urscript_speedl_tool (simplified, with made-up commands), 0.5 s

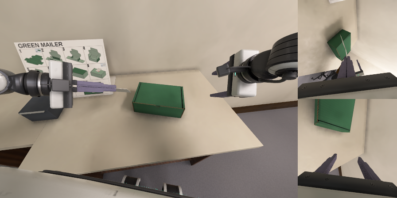R 288 277 338, 11 77 63, 11 -64 76, 86. L -138 248 280, 82 42 39, 6 -74 67, 0. Base. Camera 438, 0 74 67, 100 0 0

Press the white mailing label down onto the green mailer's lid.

right: speedl(in_tool([0.012, -0.001, 0.003, 0.04, 0.03, 0.00]), a=5)
right: rq_move(127)
left: speedl(in_tool([-0.076, 0.035, 0.201, -0.08, -0.08, 0.21]), a=5)
left: rq_move(253)
set_base([0.000, 0.000, 0.000])
